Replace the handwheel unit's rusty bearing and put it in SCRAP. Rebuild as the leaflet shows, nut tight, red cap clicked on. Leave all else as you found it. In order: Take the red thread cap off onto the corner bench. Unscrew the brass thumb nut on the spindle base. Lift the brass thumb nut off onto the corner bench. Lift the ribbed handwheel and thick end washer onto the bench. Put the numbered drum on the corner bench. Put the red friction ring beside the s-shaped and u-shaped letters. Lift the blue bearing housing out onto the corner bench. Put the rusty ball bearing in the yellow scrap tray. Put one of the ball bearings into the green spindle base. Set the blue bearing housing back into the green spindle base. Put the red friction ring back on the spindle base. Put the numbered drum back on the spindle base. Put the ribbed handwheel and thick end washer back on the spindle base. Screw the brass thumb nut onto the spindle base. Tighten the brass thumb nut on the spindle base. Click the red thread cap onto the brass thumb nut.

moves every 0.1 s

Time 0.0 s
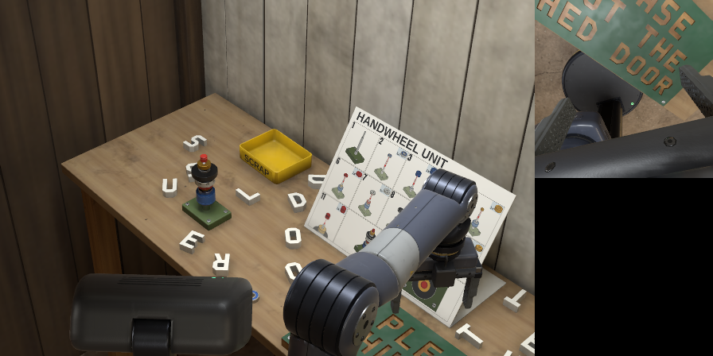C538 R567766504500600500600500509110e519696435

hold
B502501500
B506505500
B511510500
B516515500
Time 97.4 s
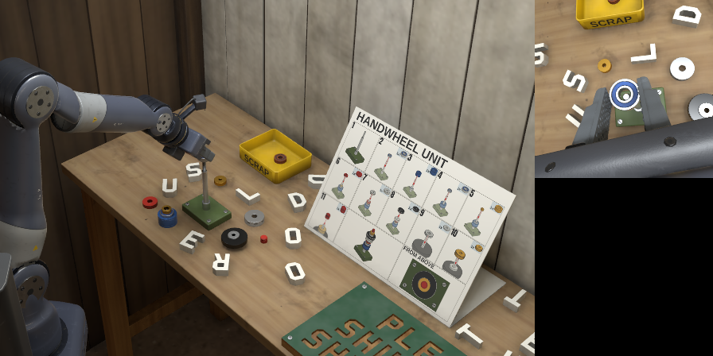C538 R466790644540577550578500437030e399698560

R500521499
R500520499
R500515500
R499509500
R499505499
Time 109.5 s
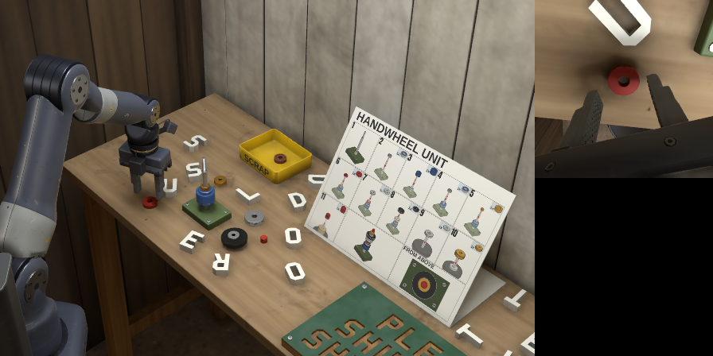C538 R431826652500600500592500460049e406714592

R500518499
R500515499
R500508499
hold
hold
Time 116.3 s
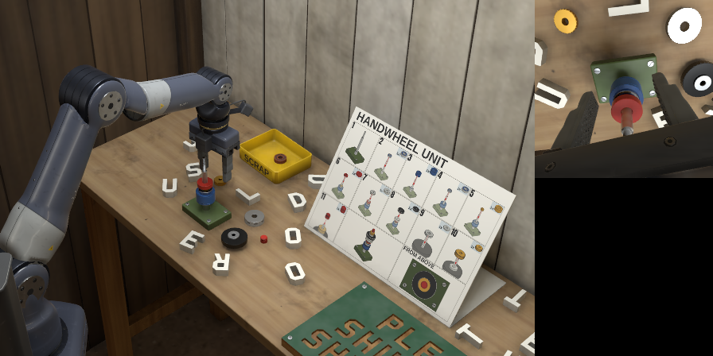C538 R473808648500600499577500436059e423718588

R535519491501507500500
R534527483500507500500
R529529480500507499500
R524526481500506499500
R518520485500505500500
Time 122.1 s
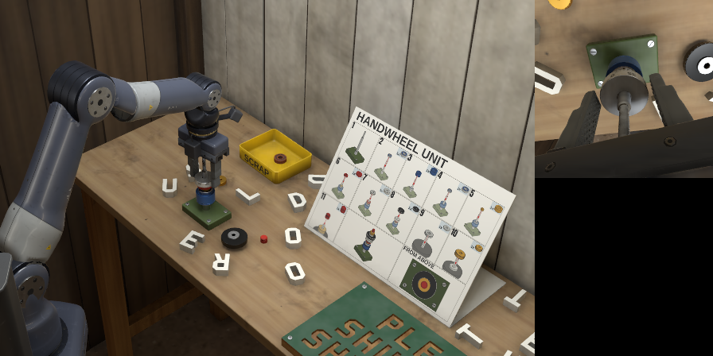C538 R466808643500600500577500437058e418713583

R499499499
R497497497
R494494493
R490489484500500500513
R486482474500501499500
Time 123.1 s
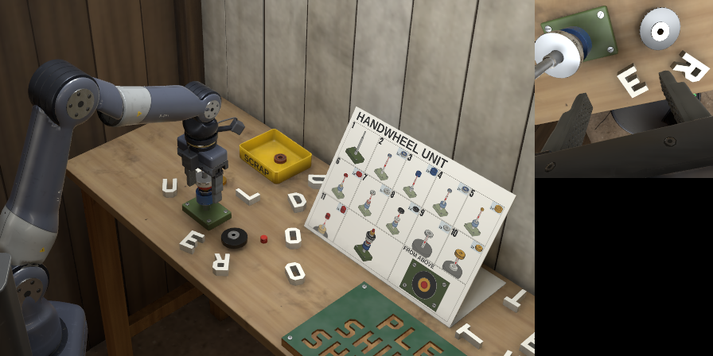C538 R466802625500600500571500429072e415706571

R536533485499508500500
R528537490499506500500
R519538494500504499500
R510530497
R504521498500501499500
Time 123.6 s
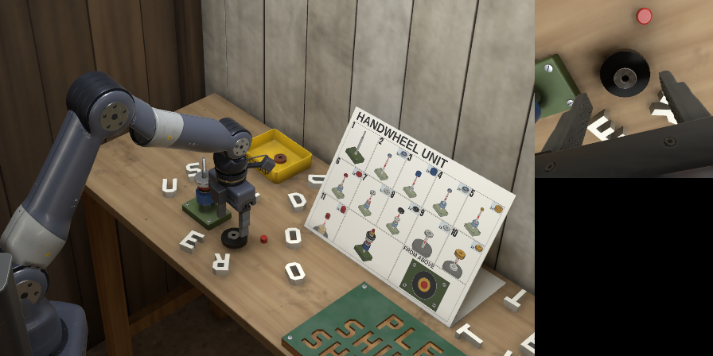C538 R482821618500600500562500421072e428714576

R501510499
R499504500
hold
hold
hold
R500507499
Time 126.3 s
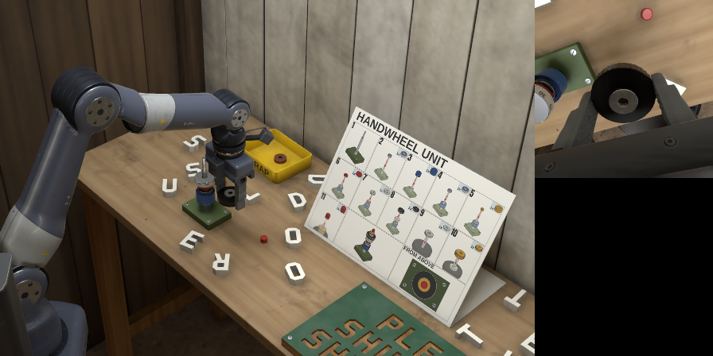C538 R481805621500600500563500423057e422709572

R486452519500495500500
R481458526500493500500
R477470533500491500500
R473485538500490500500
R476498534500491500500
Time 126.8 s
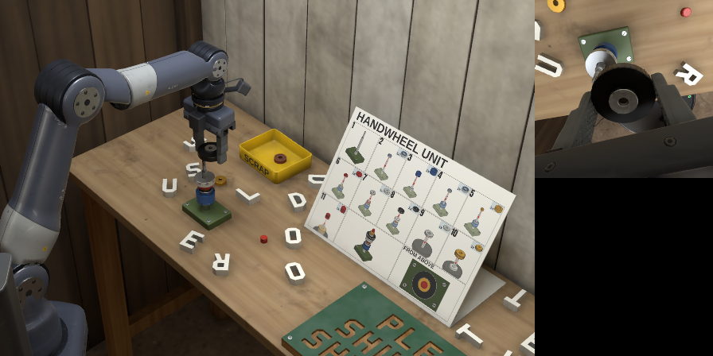C538 R470786636500600499574499432057e415707575

R483504523501494500500
R491504512501497501500
hold
hold
hold
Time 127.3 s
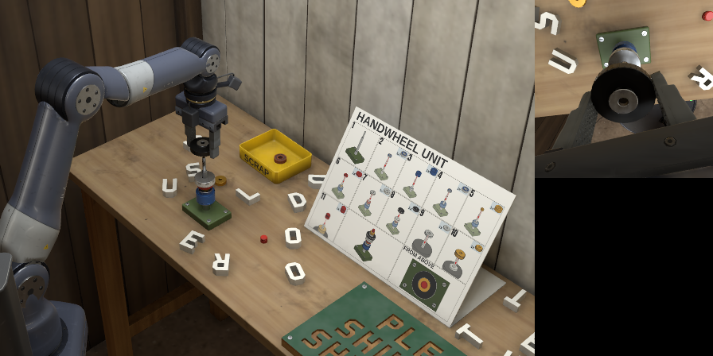C538 R465787643500600500578500437057e414709579

hold
R500506499
R500513499
R500518499
R500519500500500499500
R499518499
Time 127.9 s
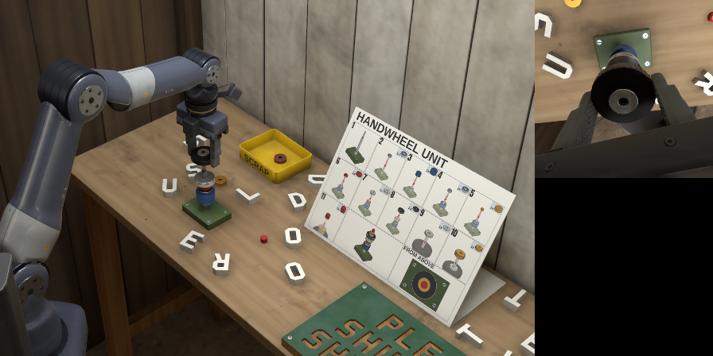C538 R465793643500600500578500437057e415710580

R498515499
R499514499
R499514499
R500513499
R500511499
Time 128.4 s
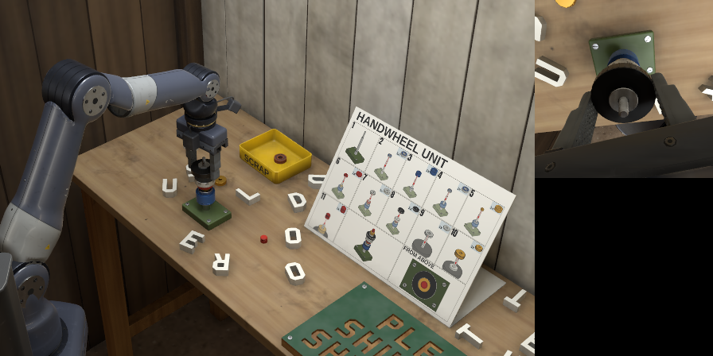C538 R465803642500600500578500437057e416711582

hold
R499501499
hold
hold
R500500500500500500515
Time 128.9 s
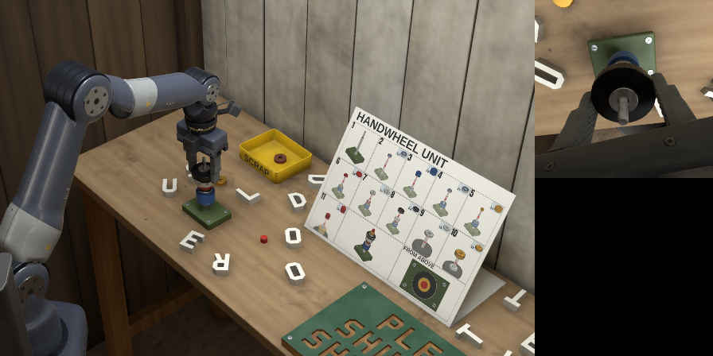C538 R465804642500600500578500437058e417712582

hold
hold
R499499499
R501497502
R506493507
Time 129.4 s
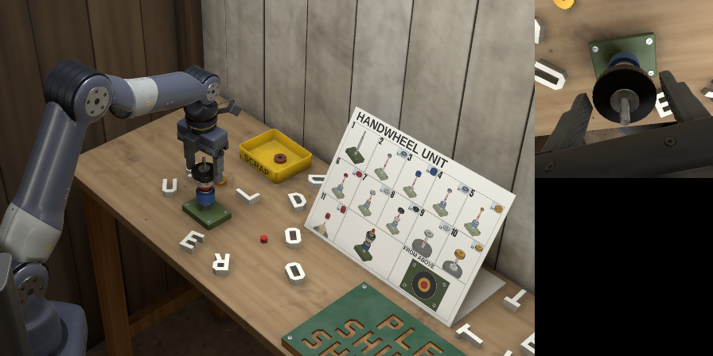C538 R466804643500600500578500437072e417712582

R508494511500496500500
R507498512500491500500
R505502513500486500500
R504506513500483500500
R503509513500481500500
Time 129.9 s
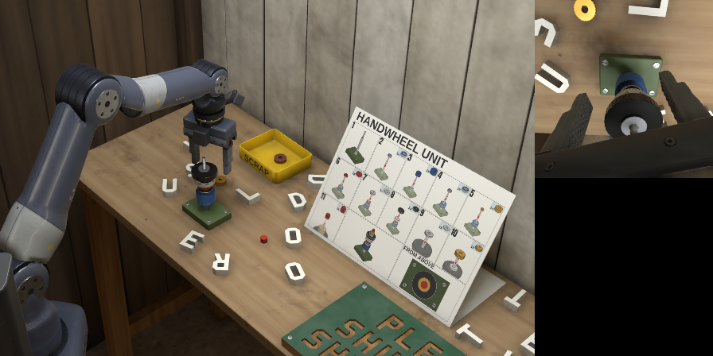C538 R469805651500600500590500456072e420716587

R502510512501481500500
R502510511501481500471
R502510511500481500500
R501510511500481500500
R501511511500481500500
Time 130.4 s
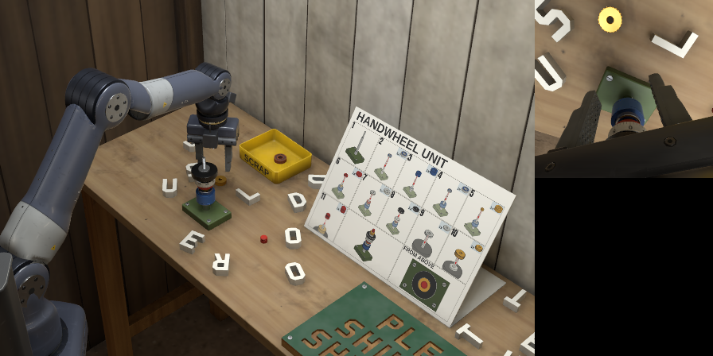C538 R470810656500600500599500488053e423722593

R501510511501482500500
R501511511501482500500
R501510511500481500500
R501511511500481499500
R501511511500481499500
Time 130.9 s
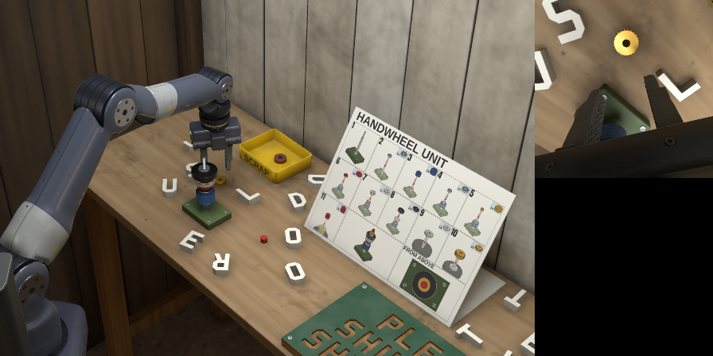C538 R471817664500600500596500526043e425728598

R501510510500482500500
R501511511500481500500
R501511511501481500500
R501511510501482500500
R501510509500483500500
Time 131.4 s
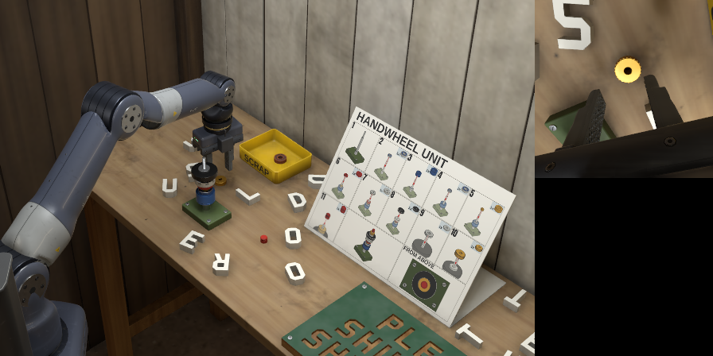C538 R472823669500600500583500555043e427736603

R500508508500485500500
R500505506500490500500
R500502503501495500500
R500501500
hold
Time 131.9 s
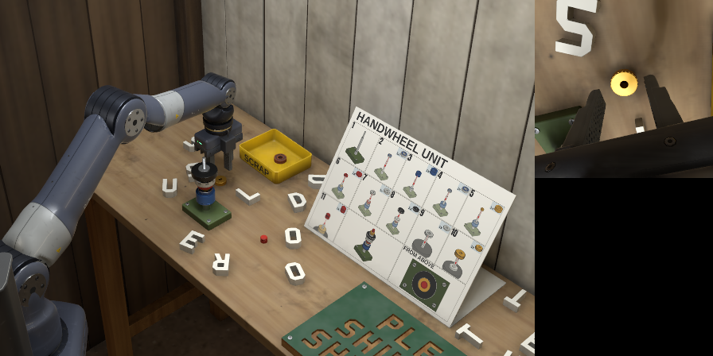C538 R472826672500600500573500568043e428739605

hold
hold
R500506499
R499514499
R499517499
R500513500
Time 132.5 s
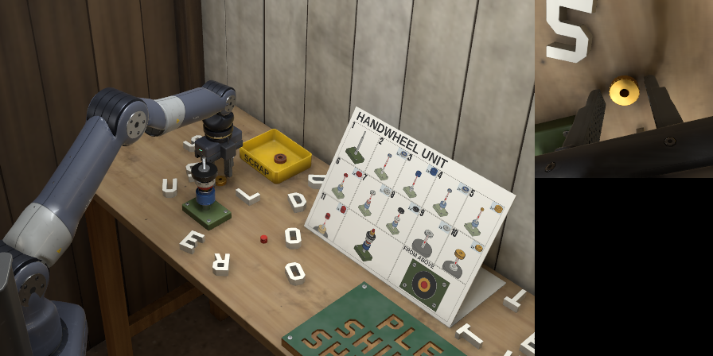C538 R472831672500600500573500568043e428741606

R500508499
hold
hold
hold
R499499500500500500460
R499499500500500500460
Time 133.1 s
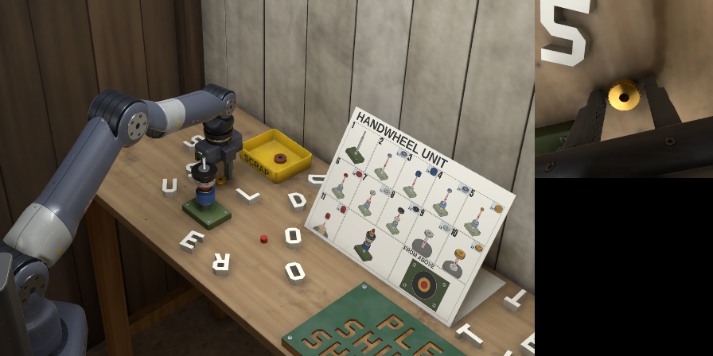C538 R472833672500600500573500568037e429742607

R500499499500500500460
R500499499500500500467
hold
hold
R500498499
R500492499
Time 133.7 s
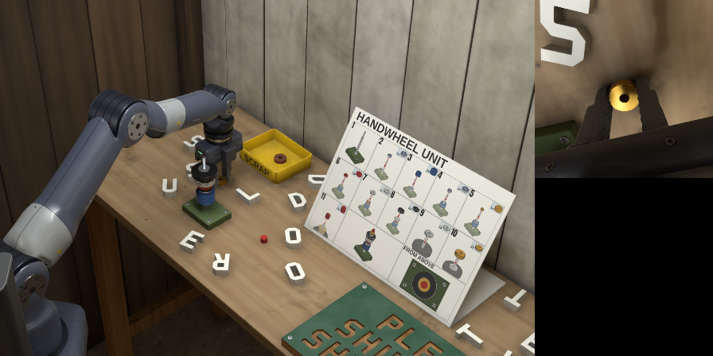C538 R472833672500600500573500568027e429742607

R500484499500499499500
R499477499500494499500
R499474499500488500500
R499473498500484500500
R499474497500482500500
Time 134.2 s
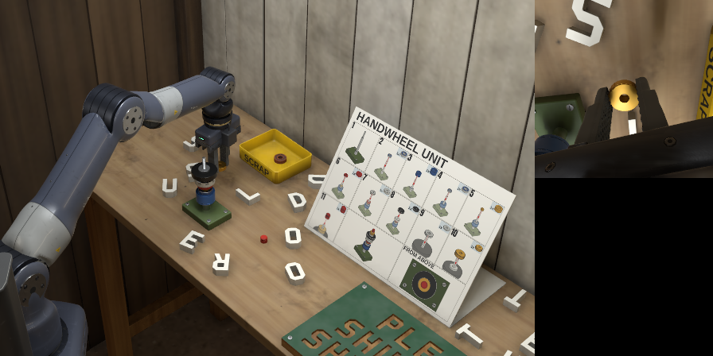C538 R472820672500600500559500581027e427738605

R499473497500481500500
R499474496500482500500
R499474494500482500500
R498474493500481500500
R498475492500481500500
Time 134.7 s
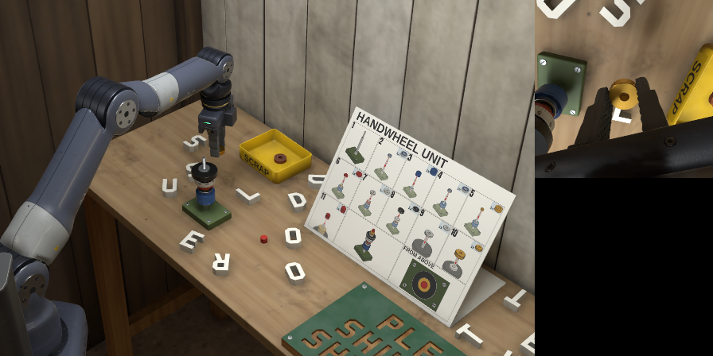C538 R471806669500600500527500596027e425731601

R497476490500482500500
R497476488500482500500
R496477486500481500500
R496478483500481500500
R496479482500482500500
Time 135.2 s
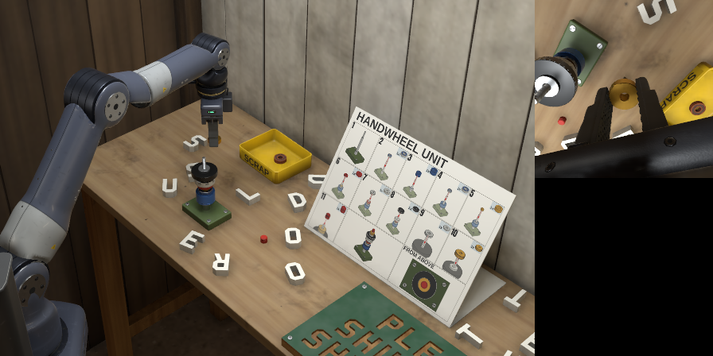C538 R470794662500600500492500600027e422723595

R495481479500481500500
R494484477500481501500
R494488475500482501500
R494491474500482500500
R494493474500482500500
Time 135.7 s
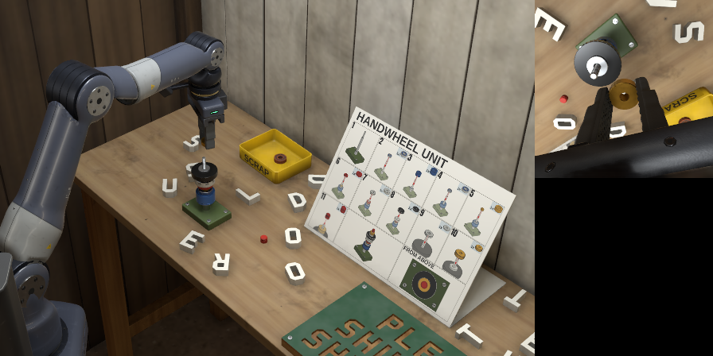C538 R467788649500600500458500591027e417713585

R494496475500484500500
R496499482500488500500
R497499489500492500500
R499499495
hold
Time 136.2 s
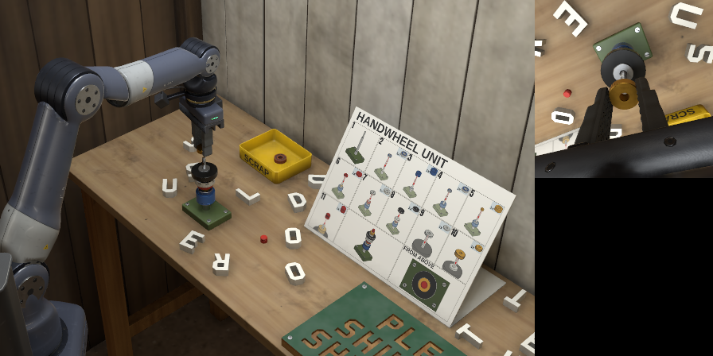C538 R465787643500600500444500583027e414709579

R500500499
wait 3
R499501499
R498504498
R498507499
R499509499
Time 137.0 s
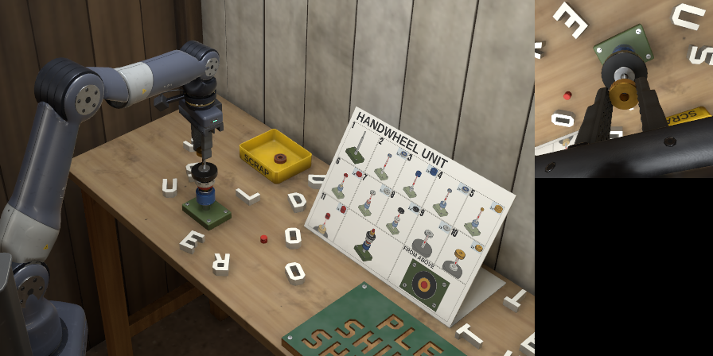C538 R465789642500600500444500583027e414709579

R500512499
R500514499
R499515499
R499512499
R499507499
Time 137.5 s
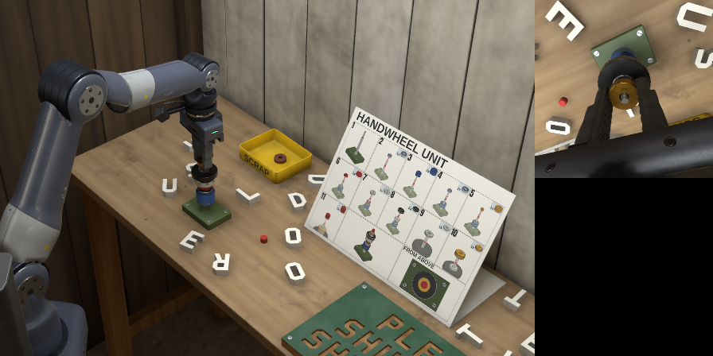C538 R465796642500600500444500583027e415710580

hold
hold
R499502499500522500500
R499502499499544500500
R499502498499552500500
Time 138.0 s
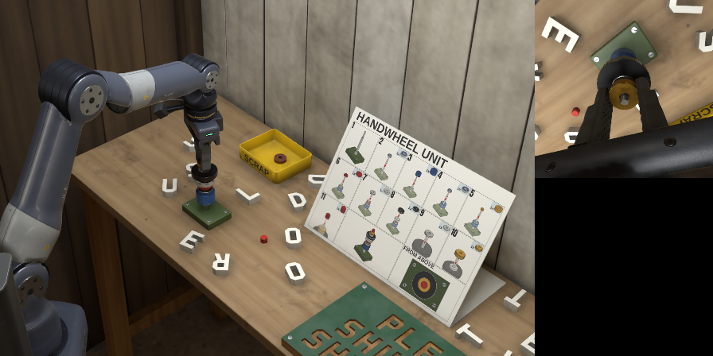C538 R465796643500600500472500596027e415710580

R499502498500554500500
R499502498499553500500
R499502497499553501500
R499502497499554501500
R499502497499553501500
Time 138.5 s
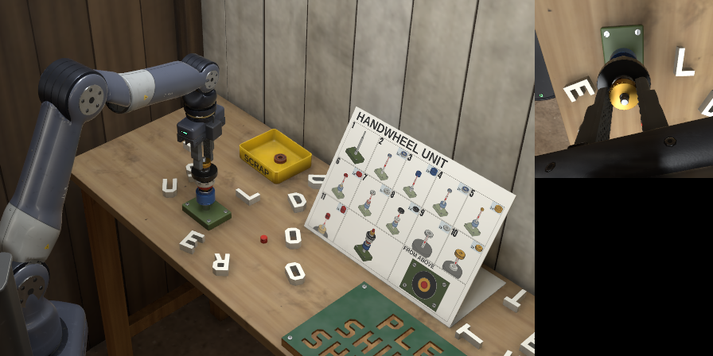C538 R465797643501600501565499576027e415710580

R499502497499554501500
R498502496499553501500
R498502496499554501500
R498502496499554501500
R498502496499553501500
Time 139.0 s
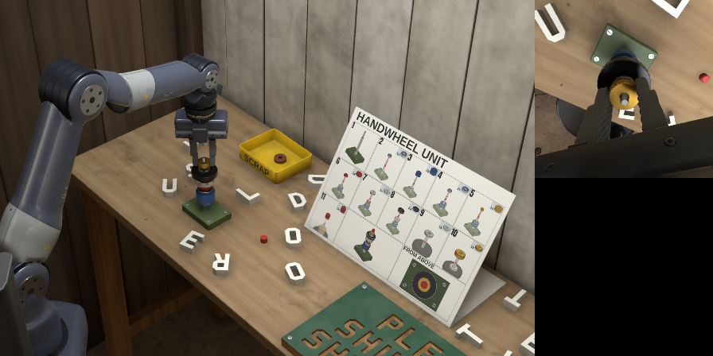C538 R466797643501600500599499486027e415710580

R497502496499553501500
R497502496500554502500
R497502496500553502500
R496502496499553501500
R496502496499554501500
